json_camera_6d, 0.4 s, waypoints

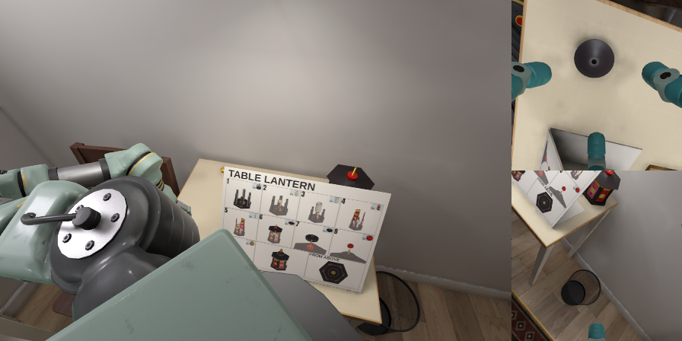R 444 252 172, -21 -25 95, 97 -20 16, 142, tips 0 -82 147, 71 41 147, -71 41 147. L -258 149 692, 0 68 73, -58 -59 55, 83, tips 0 50 147, 43 -25 146, -43 -25 146. Base. Head 52 47. Camera 715, 0 -68 -73
{"right": {"position": [0.444, 0.252, 0.172], "rotation": [-0.148, -0.948, -0.282, 0.967, -0.199, 0.161], "gripper": 0.142, "thumb": [0.000, -0.082, 0.147], "index": [0.071, 0.041, 0.147], "middle": [-0.071, 0.041, 0.147]}, "left": {"position": [-0.258, 0.149, 0.692], "rotation": [-0.812, 0.423, -0.402, -0.584, -0.593, 0.554], "gripper": 0.083, "thumb": [0.000, 0.050, 0.147], "index": [0.043, -0.025, 0.146], "middle": [-0.043, -0.025, 0.146]}, "base": [0.000, 0.000, 0.000], "head": [0.913, 0.821]}

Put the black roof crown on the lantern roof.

{"right": {"position": [0.443, 0.252, 0.172], "rotation": [-0.148, -0.948, -0.282, 0.967, -0.199, 0.161], "gripper": 0.142, "thumb": [0.000, -0.082, 0.147], "index": [0.071, 0.041, 0.147], "middle": [-0.071, 0.041, 0.147]}, "left": {"position": [-0.261, 0.195, 0.735], "rotation": [-0.817, 0.423, -0.392, -0.576, -0.598, 0.558], "gripper": 0.083, "thumb": [0.000, 0.050, 0.147], "index": [0.043, -0.025, 0.146], "middle": [-0.043, -0.025, 0.146]}, "base": [0.000, 0.000, 0.000], "head": [0.913, 0.821]}
